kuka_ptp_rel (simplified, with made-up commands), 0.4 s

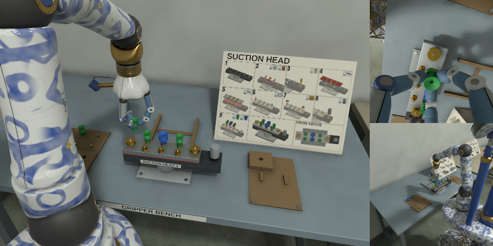R joints -26 4 -39 118 4 58 10, 406 -66 1021, 1 1 -100, 91 -41 1, 17, tips 0 -17 146, 16 9 146, -14 8 146. Torso joints 518. Base. Camera -243 -196 1494, 81 -1 -59, 0 -100 1

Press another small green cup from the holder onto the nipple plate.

PTP_REL {A1 2.75, A2 1.38, A3 -1.17, A4 5.44, A5 1.61, A6 -6.39, A7 -4.69}
GRIP(2.8)
